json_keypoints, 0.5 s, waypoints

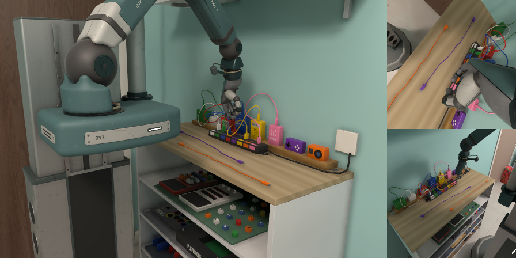R 5 514 138, 56 0 -83, -79 29 -54, 10, tips 17 29 106, 18 65 107, 6 43 74. Base. Camera 813 -273 376, -78 58 -24, 60 80 1
{"arm": {"points": [-62.6, 514.6, 237.6, 17.0, 510.1, 146.6, -7.1, 518.7, 130.3], "thumb": [17.4, 28.9, 106.2], "index": [17.8, 65.1, 107.5], "middle": [6.5, 43.4, 74.1]}, "base": [0.0, 0.0, 0.000]}

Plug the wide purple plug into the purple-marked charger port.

{"arm": {"points": [-75.4, 487.9, 235.5, 8.1, 498.2, 148.6, -16.5, 498.4, 130.4], "thumb": [17.4, 28.7, 106.2], "index": [17.7, 64.7, 107.3], "middle": [6.5, 43.8, 73.8]}}
